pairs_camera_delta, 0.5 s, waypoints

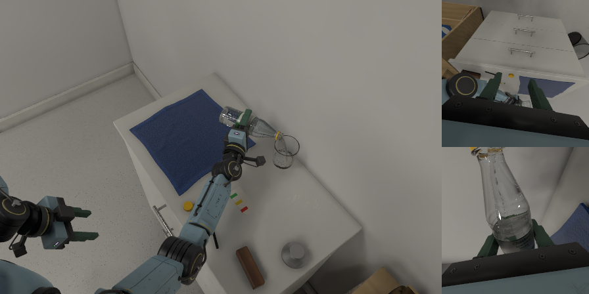R 89 -88 1137, 35 -77 54, 8 59 80, 59. L -330 195 867, 48 25 84, -46 -74 49, 55. Camera 1006, 1 -55 -83

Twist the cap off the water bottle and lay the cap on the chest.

R: position x=+0 y=-1 z=-3 rotation rx=+1.0 ry=-1.2 rz=+0.8 grip=-4 | L: position x=+0 y=+0 z=+0
